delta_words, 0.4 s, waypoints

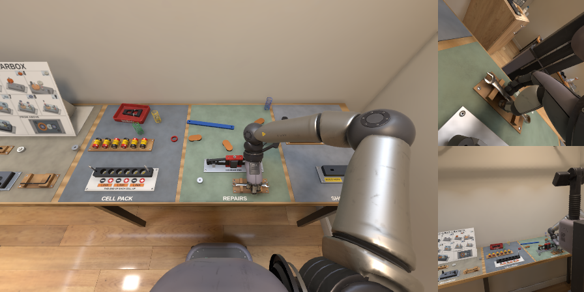R 126 603 235, 0 100 -4, 1 -4 -100, 20, tips 12 23 104, 20 56 106, 5 56 105, -8 34 55. Base. Head 0 56. Camera 619, 0 83 56, 100 0 0

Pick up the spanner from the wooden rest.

R up 4 tipaway 0 open 1t500500500i500500500m500500500r500500500 B500500500 E500499
